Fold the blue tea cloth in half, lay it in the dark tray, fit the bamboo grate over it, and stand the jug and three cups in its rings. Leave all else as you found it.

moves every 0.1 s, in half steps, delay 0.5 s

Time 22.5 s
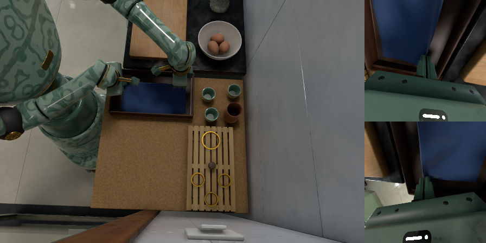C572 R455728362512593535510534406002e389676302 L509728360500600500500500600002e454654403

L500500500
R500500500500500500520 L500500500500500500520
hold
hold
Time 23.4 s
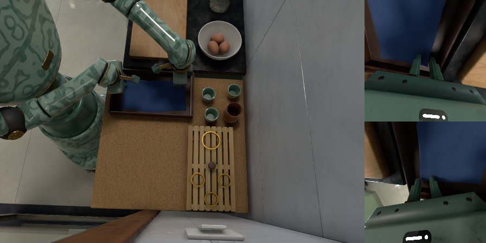C572 R455729363512593535510534407022e389676302 L509729361500600500500500600022e454654404

R529432468497500497500e526496487 L491426513501494502500
R555462436494502491500 L490454511499482502500
R573486417491502490500 L489478511499472504500
R576496412489502490500 L487486514497466505500
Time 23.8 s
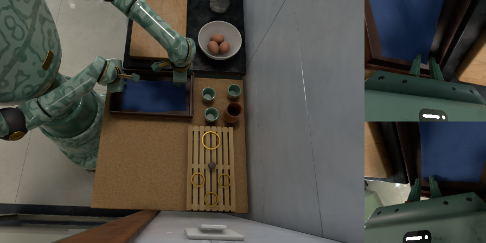C572 R455726364513593535510534406022e390676301 L509725362500600500500500600022e454655406

R575496410489502490500 L486484518497462503500
R575496410489502490500 L482484519497462503500
R575496410491502488500 L480484520499464502500
R575496410491502488500 L481484522499464504500
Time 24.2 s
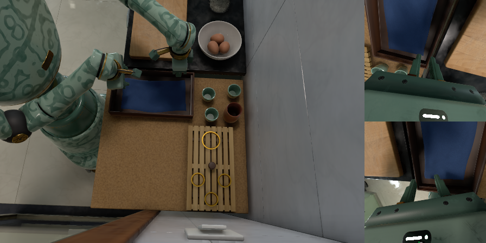C572 R463712355517593532510530405046e396674296 L507711365500600499492501600022e453656414

R575496410491502490500 L482484519497464505500
R575494410489502490500 L482484519497464503500
R576494412489502489500 L480484520497464503500
R575494410491502488500 L481484522499464502500
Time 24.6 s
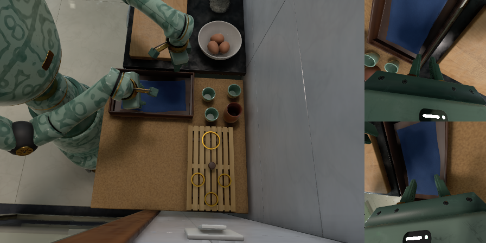C572 R479712335523594524511522403046e404671287 L504708369498600497465503594022e450658419

R574494412491502488500 L482484519499464502500
R575494410491502488500 L483484521497464503500
R575494410491502488500 L483484521497464505500
R574494410489502489500 L483484521497464505500
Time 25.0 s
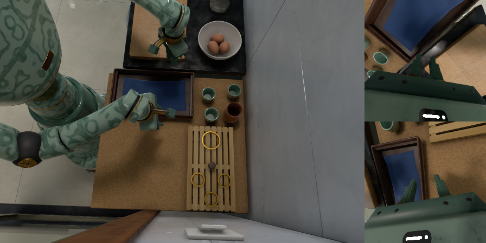C572 R495711316530594517511515402046e413665279 L500704373497600494441503581022e448659425

R568494420489502490500 L483484521497464503500
R555494436492502492500 L480484520497464503500
R534496458494502493500 L482482519499464502500
R514498482 L483484521499464504500
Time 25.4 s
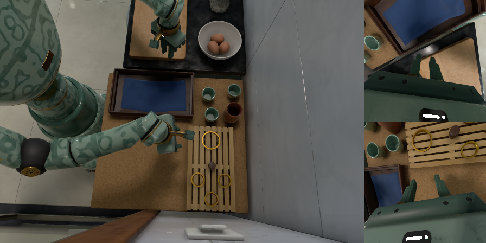C572 R509711299536592512511508401046e419660275 L497702377498600491424504565022e446660430

L483484521497464505500e486498526
L483484521497464503500
L482484519497466503500
L482484519497466503500
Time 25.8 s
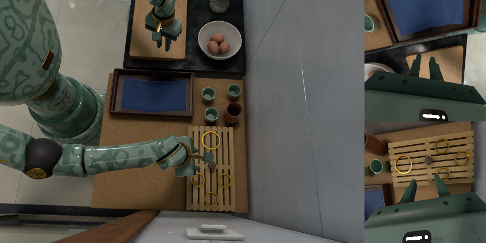C572 R524710282542591505510501401046e429650274 L494698381498599488409503541022e443659437

L486486516499472502500
L490490511499480502500
L495494505498488501500
hold
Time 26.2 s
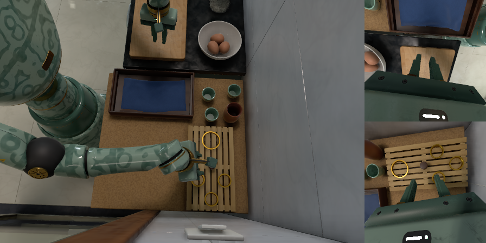C572 R525710279544590504510499400046e430649274 L490694386499599486401501512022e440658445

L499500502
hold
hold
hold
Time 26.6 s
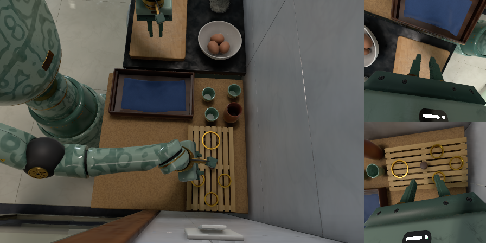C572 R525710279544590504510499400046e430649274 L487692389501599484400500493022e438656449

R500498500 L500498500
Re500508494 Le506506498
Re497518490 Le509510502
Re497526488 L498498499e514510507
R500496500e497528488 L499496498e517510508
Re499532488 Le519510509
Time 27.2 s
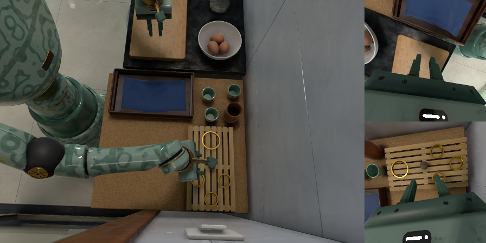C572 R525710279544590504510499400046e430649274 L487692390501599484400500492022e438656449

Re499536488 Le521512511
Re501540489 Le524512512
Re501542489 L500498500e526512512
Re503542487 Le526512514
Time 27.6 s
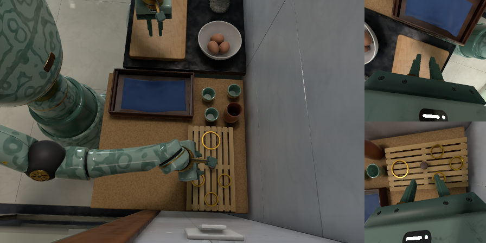C572 R526710279544590504509499400046e430652272 L487692390501599484400500492022e439658450

R498498501e505542488 Le528512513
Re506542490 L500498500e528512511
Re508540490 Le528510511
Re510540491 Le528510511
